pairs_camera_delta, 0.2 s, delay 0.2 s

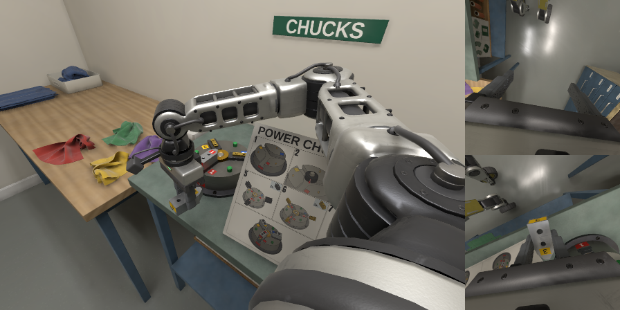R -112 104 513, 0 81 58, -66 -43 61, 34. L -366 69 -6, 0 81 58, -61 46 -65, 110. Base. Head -53 36. Camera 1359, 0 -81 -58

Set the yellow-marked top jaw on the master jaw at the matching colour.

R: position x=+1 y=+0 z=-1 rotation rx=+0.1 ry=-0.1 rz=+0.1 grip=-34 | L: position x=+1 y=+0 z=-1 rotation rx=+0.1 ry=+0.0 rz=+0.1 | base forward=+57 left=+1 turn_left=+0.1
